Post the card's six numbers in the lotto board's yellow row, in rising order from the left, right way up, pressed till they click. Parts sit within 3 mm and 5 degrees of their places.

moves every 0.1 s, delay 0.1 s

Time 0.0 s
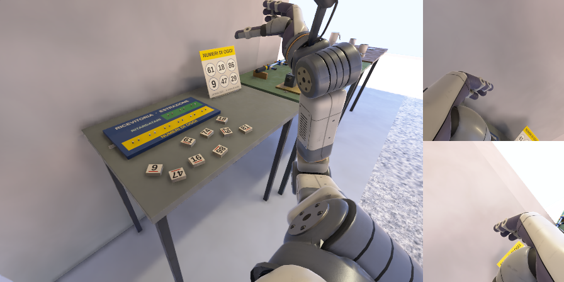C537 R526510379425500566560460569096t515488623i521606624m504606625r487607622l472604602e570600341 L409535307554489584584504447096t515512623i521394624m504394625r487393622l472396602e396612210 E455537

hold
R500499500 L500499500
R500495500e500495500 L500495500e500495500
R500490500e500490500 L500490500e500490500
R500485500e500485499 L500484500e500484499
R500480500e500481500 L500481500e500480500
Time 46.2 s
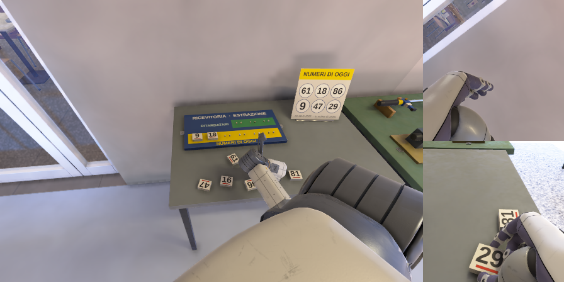C548 R571675370517584552595500470022t515521624i516572625m506544571r490540563l479539556e568635276 L416531317561489578579504439096t515512623i521394624m504394625r487393622l472396602e394609222 E460548

R496471504500495500500m500500497r500500497l500500498e510497504
R492466508500490500500m500500497r500501497l500500498e515495506
R488473513500484500500
R486486515500481500500m500500497r500501498l500501498
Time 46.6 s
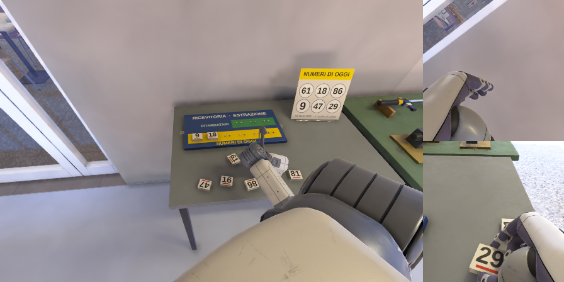C548 R569664371513584553597500476022t515521624i515572625m506544567r490540559l479540554e572634277 L416531317561489578579504439096t515512623i521394624m504394625r487393622l472396602e394608222 E460548

R485495517500479500500
R485499517500480500500
R485500517500479500500m500501498r499501499l500501499e518491505
R484501517500479500500e519490507
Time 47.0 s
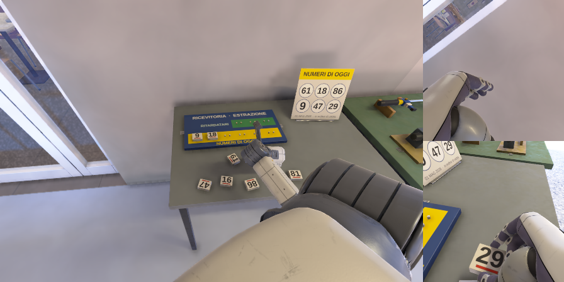C548 R563661378498584554600500503022t515521624i515572625m506544564r490541557l479541552e577631279 L416531317561489578579504439096t515512623i521394624m504394625r487393622l472396602e394608222 E460548

R484500517500479500500e519489508
R485500517500480500500r500501499
R485500517500480501500
R484500518500479501500
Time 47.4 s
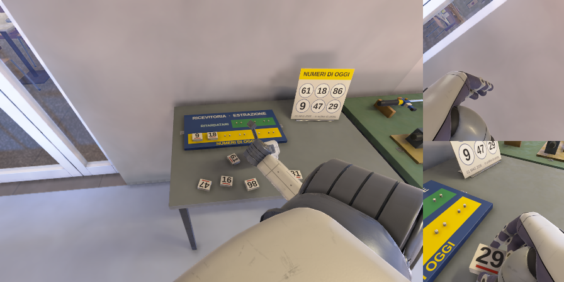C548 R555661385483584551595499532023t515521624i515572625m506545563r490542557l478542551e584627282 L416531317561489578579504439096t515512623i521394624m504394625r487393622l472396602e394608222 E460548

R485500518500479500500
R485500517500479500500e518485516
R485500518500479500500e518483518
R484499518500479501500e516482520
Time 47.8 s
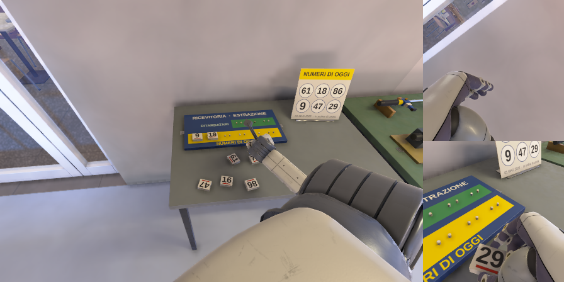C548 R549661391471584545584500555023t515521624i515572625m506545563r490542556l478542551e591622287 L416531317561489578579504439096t515512623i521394624m504394625r487393622l472396602e394609222 E460548

R484499518500480501500e514482521
R484499518500480500500e513481523
R484500519500479500500e512480526
R483500519500479500500e510477528
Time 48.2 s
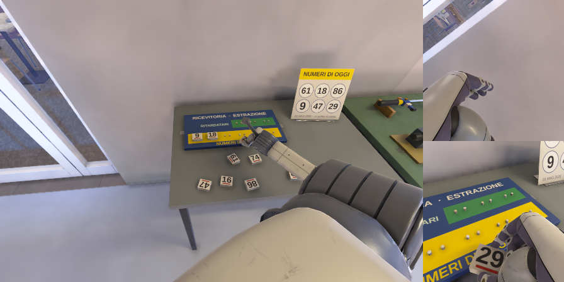C548 R541661398458584533562500579023t515521624i515572625m506545563r490542556l478542551e596615296 L416531317561489578579504439096t515512623i521394624m504394625r487393622l472396602e394609222 E460548

R483500519500479500500e509475530
R483499518500480501500e506473532
R484500518500480501500
R483500519500479500500
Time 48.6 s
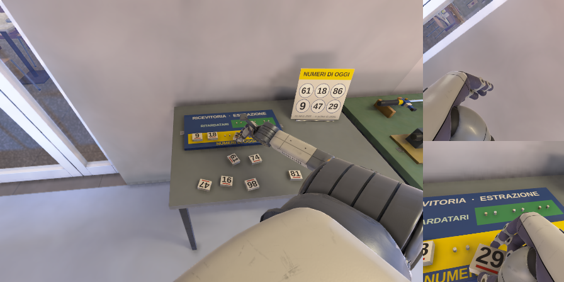C548 R534661405450584519536500593023t515521624i515572625m506545563r490542556l478542551e600605308 L416531317561489578579504439096t515512623i521394624m504394625r487393622l472396602e394609222 E460548

R482500519500479500500
R483500518500480500500
R486503517500482500500
R488507515500484500500
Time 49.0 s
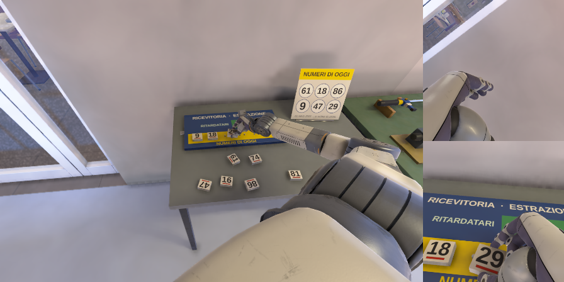C548 R527662412446584504508500600023t515521624i515572625m506545563r490542556l478542551e598593323 L416531317561489578579504439096t515512623i521394624m504394625r487393622l472396602e394609222 E460548

R491511511500488500500
R493514506500492500500
R496513502
R498507500
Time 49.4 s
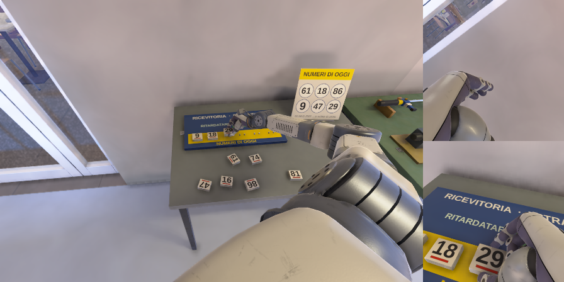C548 R523665417446584495491500600023t515521624i515572625m506545563r490542556l478542551e591592330 L416531317561489578579504439096t515512623i521394624m504394625r487393622l472396602e394609222 E460548

hold
hold
hold
R499501500
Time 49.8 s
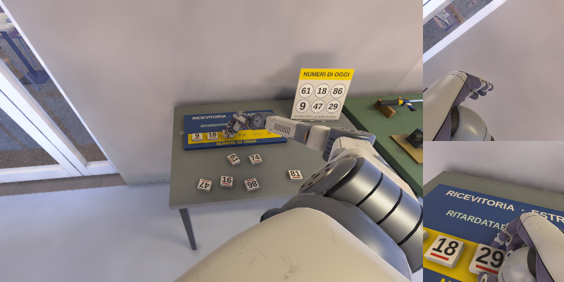C548 R523667417446584494490500599023t515521624i515572625m506545563r490542556l478542551e590594331 L416531317561489578579504439096t515512623i521394624m504394625r487393622l472396602e394609222 E460548

R499501500500499500500
R499502500
R499503500
R499504499
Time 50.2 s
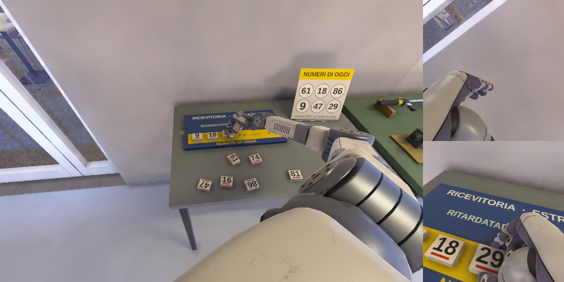C548 R522667417446584494489500599023t515521624i515572625m506545563r490542556l478542551e589595330 L416531317561489578579504439096t515512623i521394624m504394625r487393622l472396602e394609222 E460548

R500505500
R500506500
R500506500
hold
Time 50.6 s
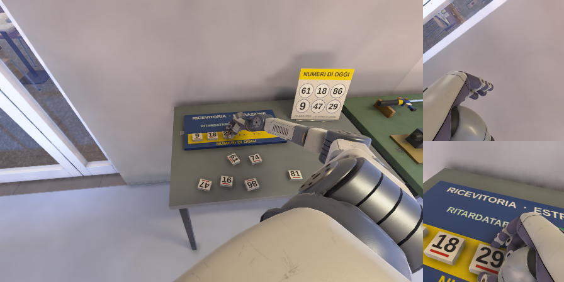C548 R522670417446584494489500599023t515521624i515572625m506545563r490542556l478542551e588596330 L416531317561489578579504439096t515512623i521394624m504394625r487393622l472396602e394609222 E460548

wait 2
R500502500
hold
Rt500507499i501493499
Rt499500500i500499500
Rt500498500i500502500
Rt500496500i500504500
Rt500494500i500506500m500499503r500499502l500499501
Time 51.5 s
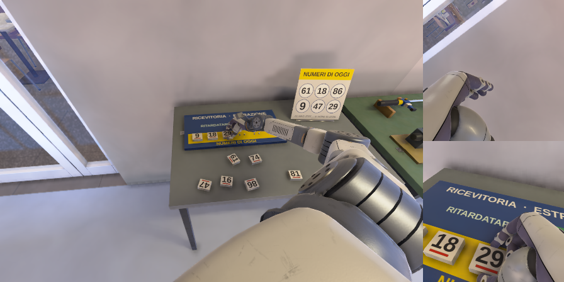C548 R522670417446584494489500599026t515519624i515574625m506545563r490542556l478542551e588597330 L416531317561489578579504439096t515512623i521394624m504394625r487393622l472396602e394609222 E460548

Ri500506500m500499507r500497503l500500503
Rt500498500i500503500m500498507r500498506l500499504
Rm500499507r500499504
R500496500m500500505r500500503l501498504
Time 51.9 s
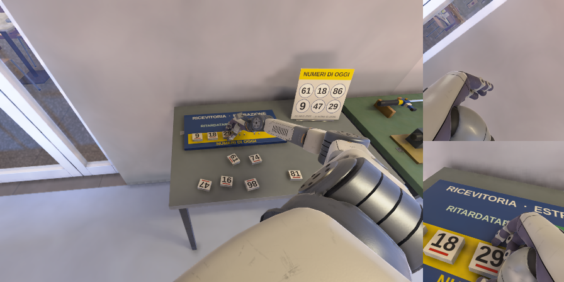C548 R522671417446584494489500599032t515514624i515579625m506543570r490540560l478541555e588597330 L416531317561489578579504439096t515512623i521394624m504394625r487393622l472396602e394609222 E460548

R500491500r500500502e505490503
R500488502r500500502l501499503
R501489507m500500501r500500502
R500494512r500500502l500500502
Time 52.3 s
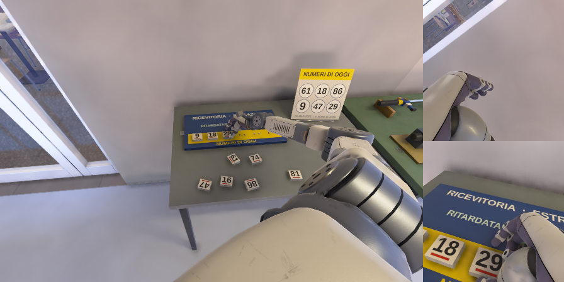C548 R522667417446584494489500599032t515514624i515579625m506544574r490540563l479539558e589594331 L416531317561489578579504439096t515512623i521394624m504394625r487393622l472396602e394609222 E460548

R499498519r500500502
R498502519
R498506514
R499510506
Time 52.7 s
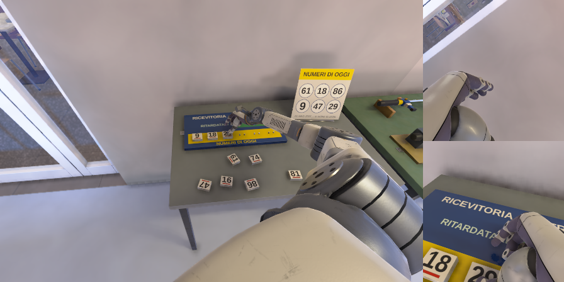C548 R522667424446584494489500599032t515514624i515579625m506543574r490540566l478539560e584597333 L416531317561489578579504439096t515512623i521394624m504394625r487393622l472396602e394609222 E460548

R500515501
R500520499
R499523499t494502500
R499524499t490501500
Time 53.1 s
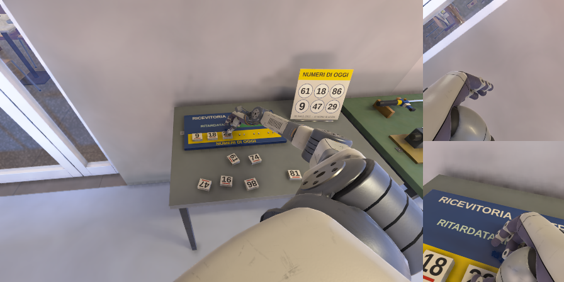C548 R522669427445584494489500599032t523514624i515579625m506543574r490540566l478539560e579600335 L416531317561489578579504439096t515512623i521394624m504394625r487393622l472396602e394609223 E460548

Rt489501501
R498514498
R498503498t483501501
R498496497t481500500
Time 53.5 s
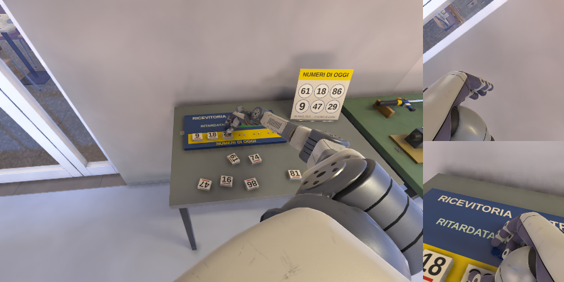C548 R522669427445583493489501599031t527516624i515579625m506543574r490540566l478539560e578601335 L416531317561489578579504439096t515512623i521394624m504394625r487393622l472396602e394609223 E460548

R500492495t481499500
R503493489t482499498
R504496481t487499498
R503501478t494499499
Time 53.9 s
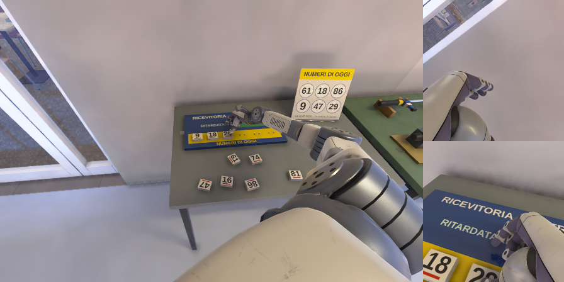C548 R522666423446584494489501599030t507516624i515579625m506543574r490540566l478539560e584597333 L416531317561489578579504439096t515512623i521394624m504394625r487393622l472396602e394609221 E460548

R501507483t498499500
R500511491t505498501
R499512497t510499501
R500509500t510500501
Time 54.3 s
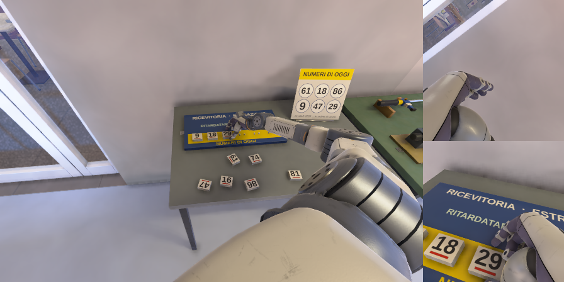C548 R523669417447584494489500599032t506515624i515579625m506543574r490540566l478539560e589595331 L416531317561489578579504439096t515512623i521394624m504394625r487393622l472396602e394609222 E460548

R500505500t507500500
hold
hold
Rt501500500
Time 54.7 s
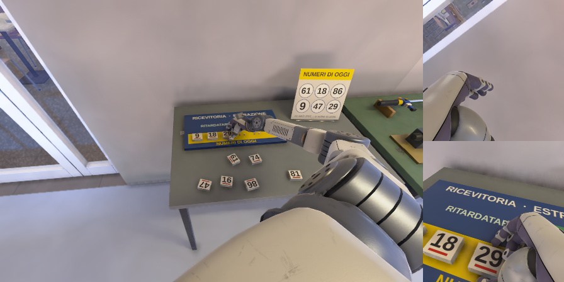C548 R522671417446584494489500599032t514515624i515579625m506543574r490540566l478539560e588597330 L416531317561489578579504439096t515512623i521394624m504394625r487393622l472396602e394609222 E460548

Rt500505500i500495500
hold
Rt500505500i500495500
Rt500504500i500495500
Rt501500500i500498500
